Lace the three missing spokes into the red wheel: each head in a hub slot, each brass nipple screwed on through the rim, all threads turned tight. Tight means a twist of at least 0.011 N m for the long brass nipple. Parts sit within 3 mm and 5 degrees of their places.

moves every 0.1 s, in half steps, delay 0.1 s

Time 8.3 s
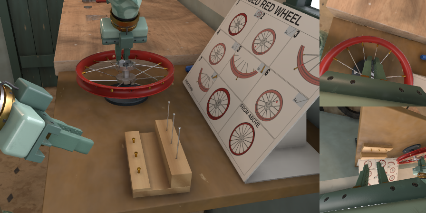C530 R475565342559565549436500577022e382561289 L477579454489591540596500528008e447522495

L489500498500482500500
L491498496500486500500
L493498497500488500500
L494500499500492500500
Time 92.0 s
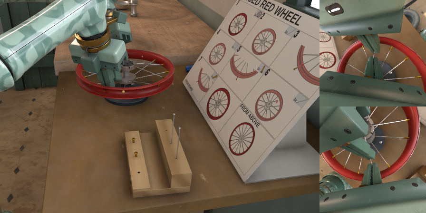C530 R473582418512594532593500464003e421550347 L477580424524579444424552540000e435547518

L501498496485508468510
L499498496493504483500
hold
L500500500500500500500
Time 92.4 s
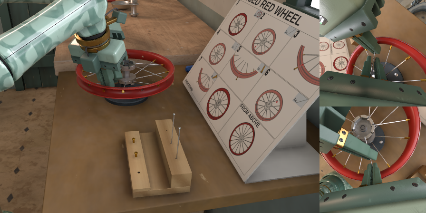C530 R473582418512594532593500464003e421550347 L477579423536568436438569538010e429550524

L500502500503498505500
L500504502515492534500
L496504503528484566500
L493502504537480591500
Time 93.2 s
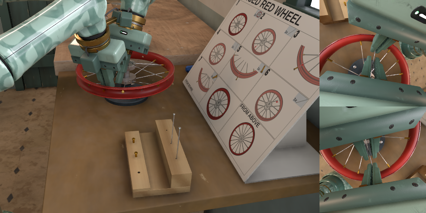C530 R473582418512594532593500464003e421550347 L475580424467588467408477530010e446542501

L492492500532482577500
L495492497517488545500
L498496498
L498498500502500502500
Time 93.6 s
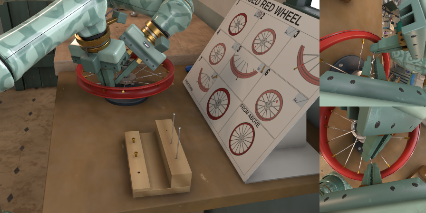C530 R473582418512594532593500464003e421550347 L474579424432569475427433512010e452538480

L498500500
hold
hold
hold
hold
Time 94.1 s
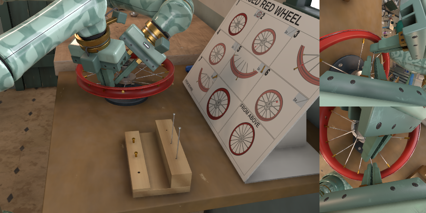C530 R473582418512594532593500464003e421550347 L474579424432569476427433512010e452538479

L500500500500500500490
hold
hold
hold
L498500498500500498500
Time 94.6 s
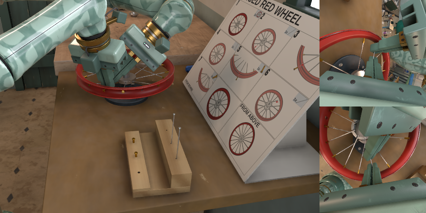C530 R473582418513594532593500464003e421550347 L474579424432569476427432512000e452537479

L498500498495502487500
L500502498491506473500
L502502498484510460500
L502502498480512453500
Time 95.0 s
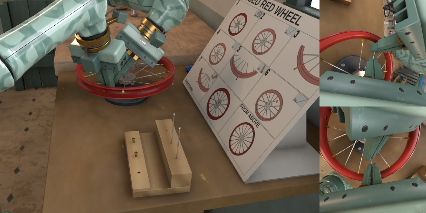C530 R473582418512594532593500464003e421550347 L474579424441577475419444517000e452538483

L502502498480512449500
L504502497480512449500
L504502497480512449500
L504502497480512451500
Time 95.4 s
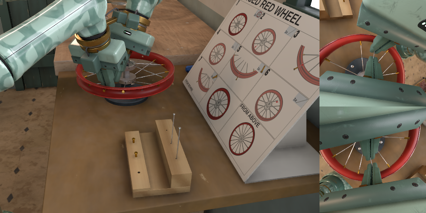C530 R473582418513594532593500464003e421550347 L475580424471590466407482531000e448540497

L504500497480512451500
L503500495480512449500
L503500495480512449500
L503500495480512449500
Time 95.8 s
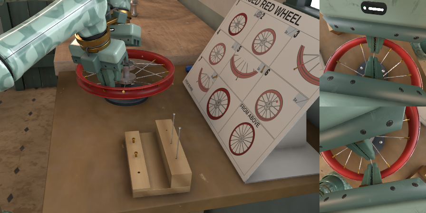C530 R473582418513594532593500464003e421550347 L476580424503589454411523539000e442544510

L503498495480512449500
L503498495480512451500e460516547
L503498495481510459500
L501498496485508468510
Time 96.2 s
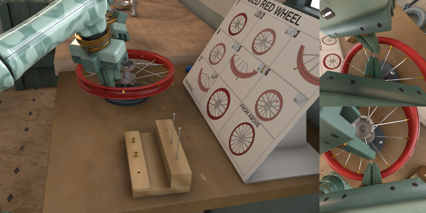C530 R473582418513594532593500464003e421550347 L477579423530575441430559540000e433548521

L499500496492504481500
hold
hold
L500500502504498507500
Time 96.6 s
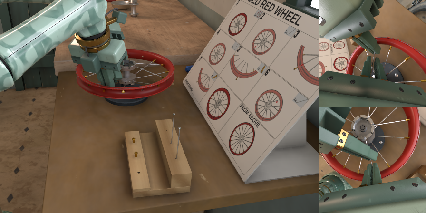C530 R473582418513594532593500464003e421550347 L477579423536568436439569538010e429550524

L500502502515492534500
L496504503528484566500
L493504504537480591500
L489502504541476604500
